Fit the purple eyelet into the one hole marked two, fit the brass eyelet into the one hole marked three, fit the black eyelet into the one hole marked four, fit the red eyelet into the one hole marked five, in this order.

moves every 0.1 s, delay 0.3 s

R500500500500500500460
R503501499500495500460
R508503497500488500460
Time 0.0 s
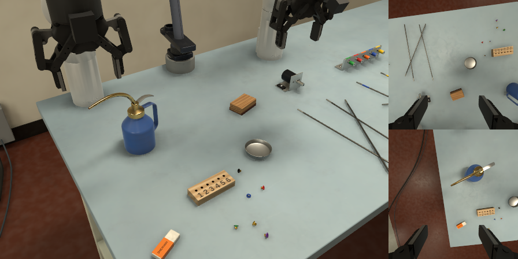C539 R457573379500600500590500543085e470479455 L557579429500600500410500457085e579475500

R514506494500481500460
R519509491500475500460
R523510490500470500474
R526511489500468500500
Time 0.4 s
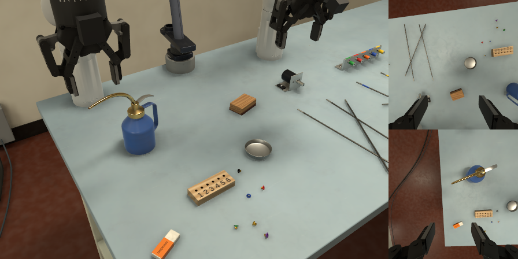C539 R460574378500600500584500555054e469479455 L557579429500600500410500457085e579475500

R528511488499468500500
R528512488499468500500
R529513488500468499500
R530514487500467499500
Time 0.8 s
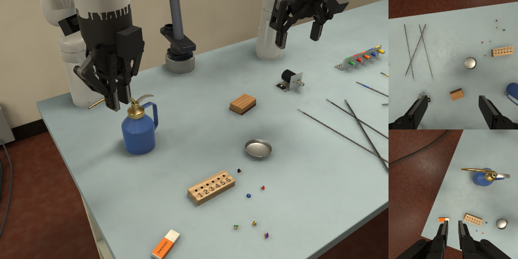C539 R470579373500600501550500586019e470481450 L557579429500600500410500457085e579475500

R530514487499467500500
R530514487499468500500
R532515487500468499500
R531516487500468499500e512515483
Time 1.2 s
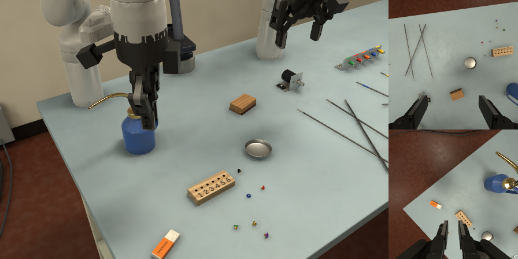C539 R483585367500600500502500600019e473484443 L557579429500600500410500457085e579475500

R531517488500468499500
R531517488499467499500
R530517488499467500500
R531518489500468500500
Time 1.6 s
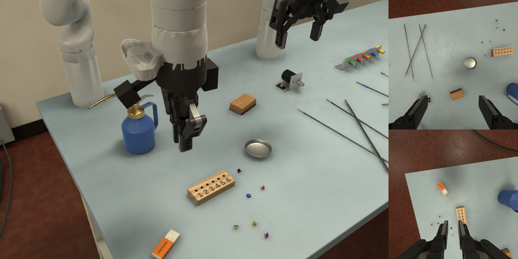C539 R497592362500600501453499588019e478490436 L557579429500600500410500457085e579475500

R529519490500468499500
R527519489499468499500
R527519490499469499500
R526520492500469500500
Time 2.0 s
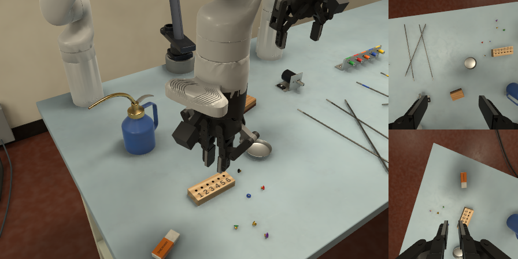C539 R511600357499600501416499554019e482498428 L557579429500600500410500457085e579475500

R523520492500469500500
R522520494500469499500
R520520494500470499500
R518521495499471499500
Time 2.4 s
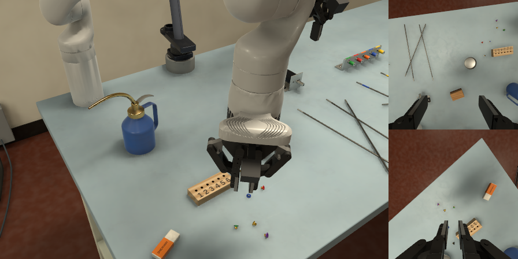C539 R521607353499600500401499514019e486507420 L557579429500600500410500457085e579475500

R516521496499471499500
R515520497500471499500
R512521498500472500500
R508521498500473500500e505514495
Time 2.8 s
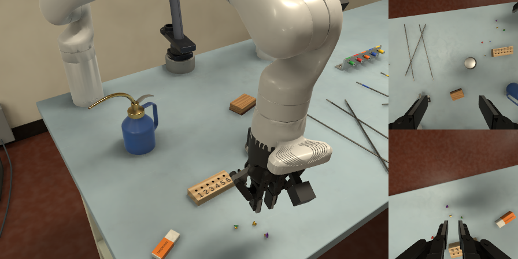C539 R531618350500600500408500462019e489516413 L557579429500600500410500457085e579475500

R508519500500475499500
R505517500500478499500
R503514501500482500500
R501510500499487500500
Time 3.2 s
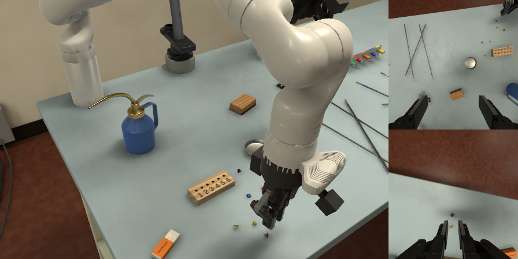C539 R536626349499600500429500430019e491523409 L557579429500600500410500457085e579475500

R502506501500492499500
R501503501500496499500
R499502499500498500500
hold
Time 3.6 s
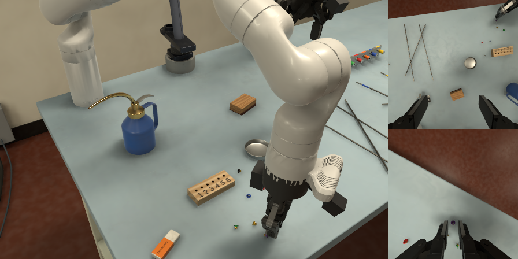C539 R537632350500600500453500412019e491526408 L557579429500600500410500457085e579475500

R500500500
hold
hold
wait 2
R500506500
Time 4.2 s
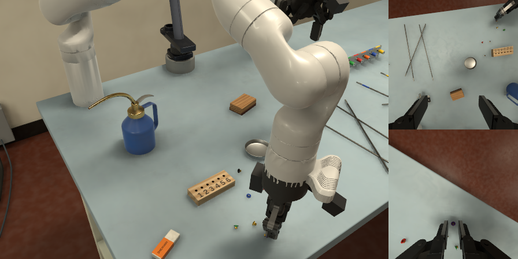C539 R537633350500600500456500410019e491527407 L557579429500600500410500457085e579475500

R500512500
R500513501
R500507500
R501503500
R500503500
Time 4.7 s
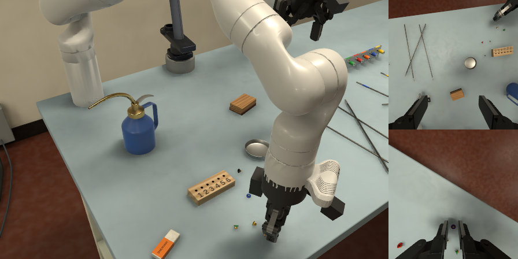C539 R537636350500600500456500410019e492528407 L557579429500600500410500457085e579475500

hold
hold
R500500500499500500490
hold
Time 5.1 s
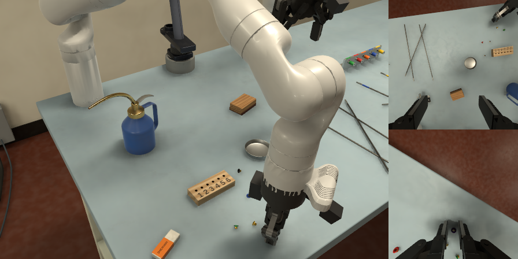C539 R537638350500600500456500410019e492529407 L557579429500600500410500457085e579475500

hold
hold
R500500500500500500497
hold
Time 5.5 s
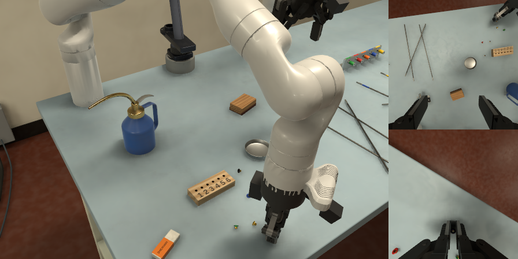C539 R537638350500600500456500410009e492529407 L557579429500600500410500457085e579475500

hold
hold
R498494501499503500500 L505491502
R496488502497506501500 L512483504
R495485503493511502500 L524482508
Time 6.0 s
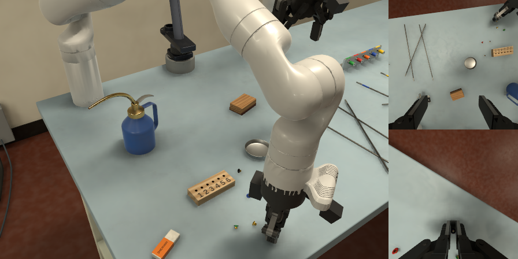C539 R537638350500600499456500410008e492529407 L557579429500600500410500457085e579475500

R492489506491517503500 L534491513
R490491508488520503500 L538499514
R488490508487520502500 L533507513
R488490511487519501500 L524512509
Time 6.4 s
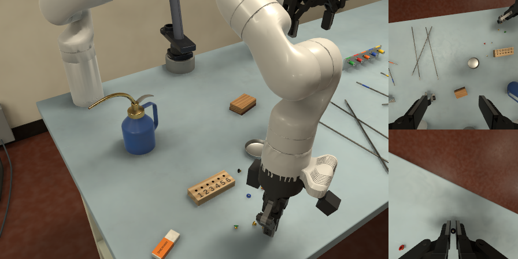C539 R535634351497600493444492417008e493523412 L564573432500600500410500457085e581474505

R485491512486520501500 L514514506
R485492514486519500500 L506511503
R484493514485518499500 L503507501
R483494514485518499500e518502552
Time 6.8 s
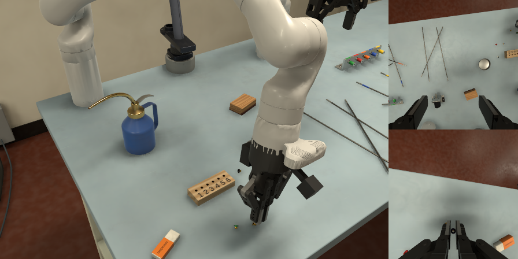C539 R530630355490597476422478441008e498514429 L577576436500600500410500457085e585472511

R484495516485518498500
R483497516485518497500
R482498516484518496500
R482498516483517495500
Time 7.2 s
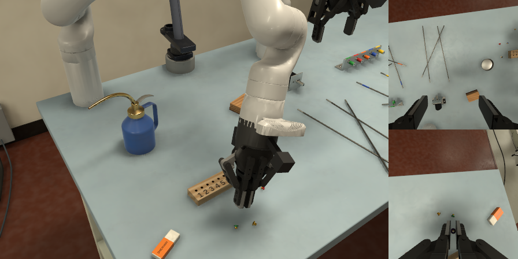C539 R523627361484590459409470472008e504511450 L578579437500600500410500457085e585472510

R483499516483517495500
R483501516482517494500
R484503517481515493500
R484505516480513493500
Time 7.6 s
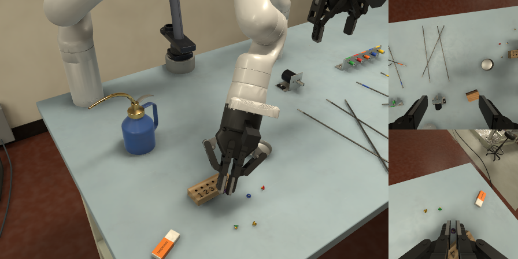C539 R515625368477579444403475505008e511517472 L578579437500600500410500457085e585472510

R486507515480511495500
R489509513482508498500
R493509509484504501500
R496509505488502503500
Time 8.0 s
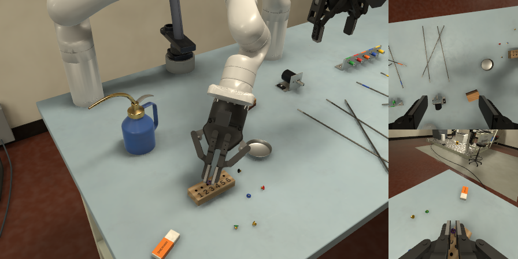C539 R507627375471564429405492531008e516535497 L578579437500600500410500457085e585472510

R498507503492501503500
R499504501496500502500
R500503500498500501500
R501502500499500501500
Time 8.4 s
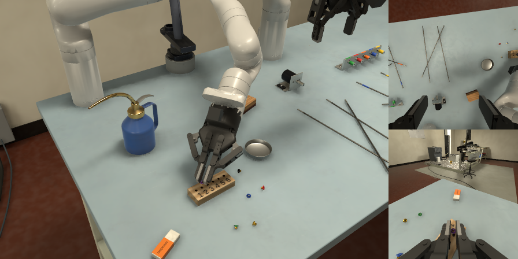C539 R505630379466547418407499538008e516563515 L578579437500600500410500457085e585472510

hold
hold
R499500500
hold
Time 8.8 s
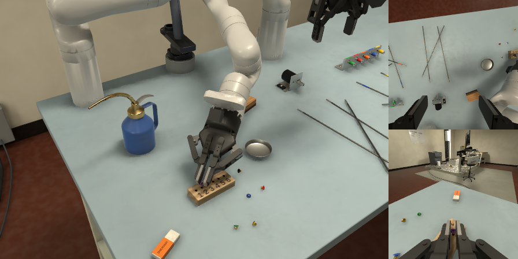C539 R505631379465544417407498538008e515570518 L578579437500600500410500457085e585472510

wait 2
R500501500497500501500
R500501501494500502500
R500502501493500503500
R500502500494500503500
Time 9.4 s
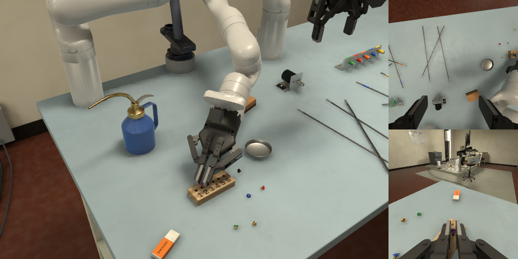C539 R505631379465544417407498538008e515570518 L578579437500600500410500457085e585472510

R500503500495499502500
R500502500
R499502500499500501500
R500502500
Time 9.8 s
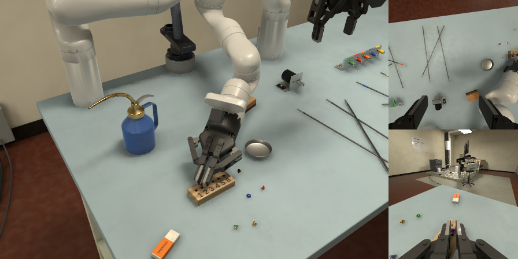C539 R504632380464535414408498538008e513581521 L578579437500600500410500457085e585472510

R500502500
hold
R499501500
hold
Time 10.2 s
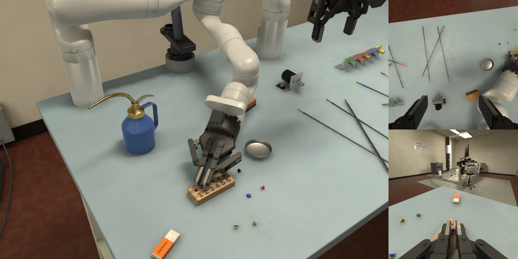C539 R505633380464532412407498537008e512585522 L578579437500600500410500457085e585472510

R499502500
hold
hold
R499501500
R499500500
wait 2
R500501501
hold
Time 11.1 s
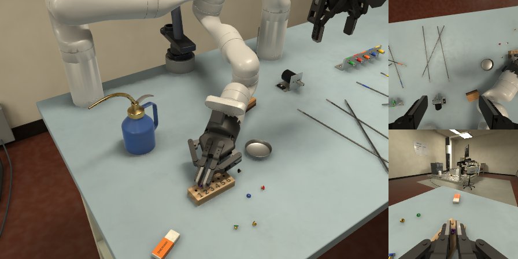C539 R505633380464532412407498537008e512586522 L578579437500600500410500457085e585472510

R500502500
hold
hold
R500501500
hold
R501500500
R501501500
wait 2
R501502500
hold
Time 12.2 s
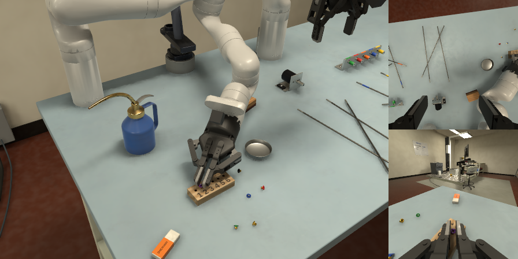C539 R504633380464532412407498538008e512586522 L578579437500600500410500457085e585472510

hold
R501499500
R501496500
R501495500
R500497500
hold
R500499499
hold
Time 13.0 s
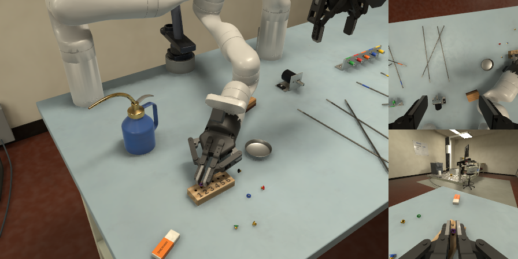C539 R505632380464532412407498538008e512584522 L578579437500600500410500457085e585472510

R500500500
hold
hold
hold
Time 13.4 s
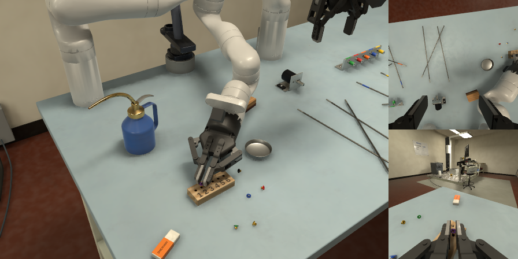C539 R505632380464532412407498538008e512584522 L578579437500600500410500457085e585472510

R499502500
R499504501
R500504500
R501503500
hold
R500501501
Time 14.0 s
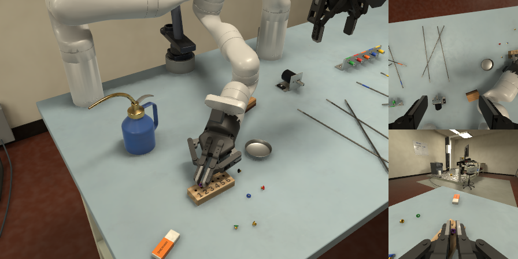C539 R504633380464532412407498538008e512585522 L578579437500600500410500457085e585472510

hold
R500501500
hold
hold
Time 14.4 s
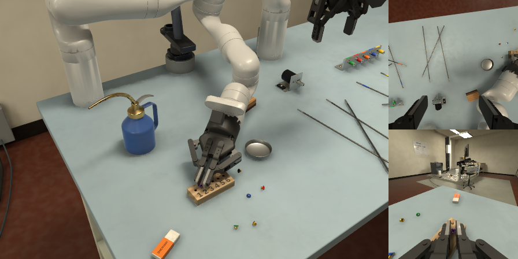C539 R504633380464532412407498538008e512586522 L578579437500600500410500457085e585472510

hold
R500500500
R500500500500500500505
hold
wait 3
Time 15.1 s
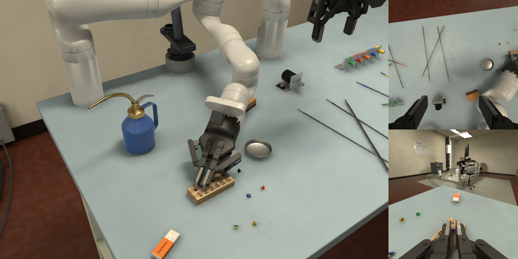C539 R504634380464532412407498538008e512586522 L578579437500600500410500457085e585472510

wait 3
R502494498502500499505
R504487496505501497500
R505485494509501494500
R507489492513502491500
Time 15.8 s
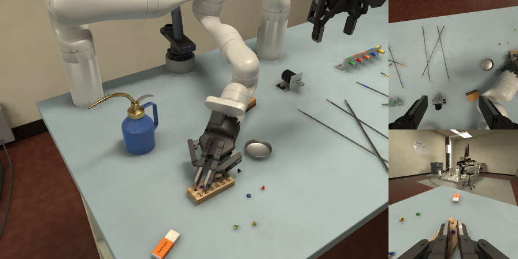C539 R505634380464532412407498537014e512586522 L578579437500600500410500457085e585472510

R510491489514505486500
R513491487513508481500
R513493486511512477500
R514495485510516475500
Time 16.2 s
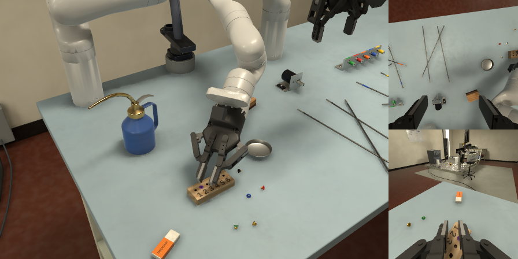C539 R507628377466549420409503540019e517565515 L578579437500600500410500457085e585472510

R516498485511519475500
R517499485511520476500
R516501484512521478500
R516504485513522479500
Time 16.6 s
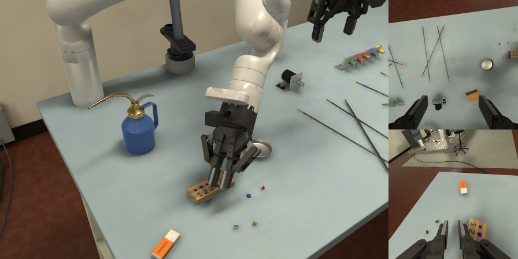C539 R513626370473572436424525560019e518539495 L578579437500600500410500457085e585472510

R515505486513524481500
R514508488514525482500e494497446
R512510489515525484500e493502445
R510512491515525486500e491505446
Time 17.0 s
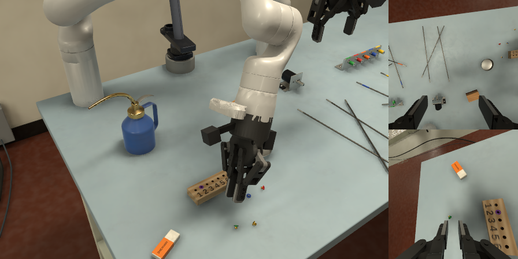C539 R521626364482589458459532586019e516527471 L578579437500600500410500457085e585472511

R508512494514523488500e491507451
R504512496513520491500
R502511498511516494500
R501510500508511496500
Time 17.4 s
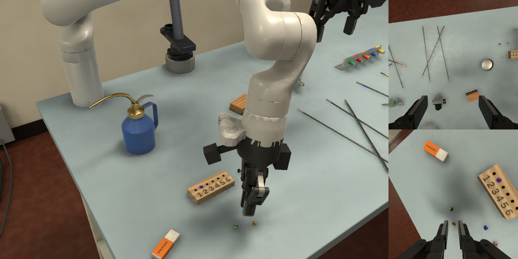C539 R526630359493598483501517599019e514528448 L578579437500600500410500457085e585472511

R501506500505507497500
R500503500503504498500
hold
hold
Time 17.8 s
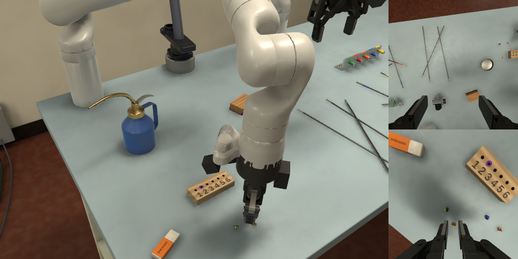C539 R527634358499600498524502597019e510531433 L578579437500600500410500457085e585472511

R500501501
hold
hold
hold
hold
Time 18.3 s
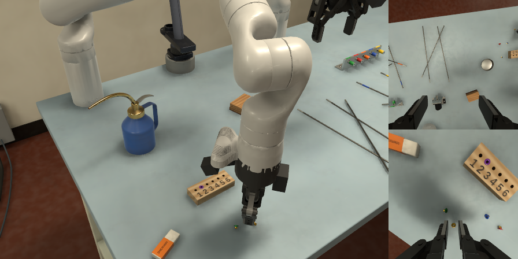C539 R527634358500600500526500597019e509531431 L578579437500600500410500457085e585472510

R500504500
R500507500
R499508501
R500506500
R501505500
R500504500
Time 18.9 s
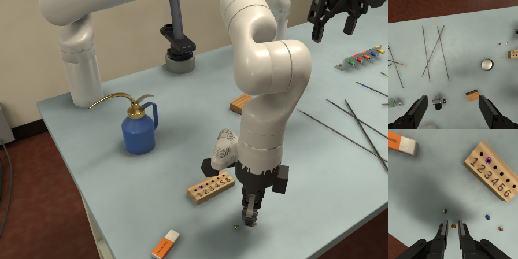C539 R527636358500600500526500597019e510532431 L578579437500600500410500457085e585472510

hold
hold
R500500500500500501490
hold
